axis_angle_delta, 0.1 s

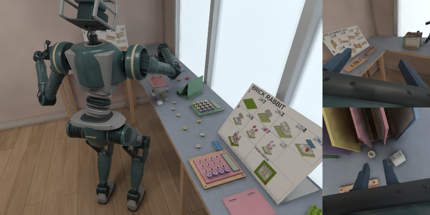R 634 -188 52, 34 18 -92, 46 -89 0, 31. L 375 441 253, 91 -41 -7, -41 -83 -37, 110. Base. Camera -913 -581 715, 81 21 -55, 23 -97 -3

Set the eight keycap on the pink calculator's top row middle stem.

right position: 0.0 0.0 -1.0; rotation: -0.79 0.59 -0.19 0.3
left position: 0.0 0.0 0.0
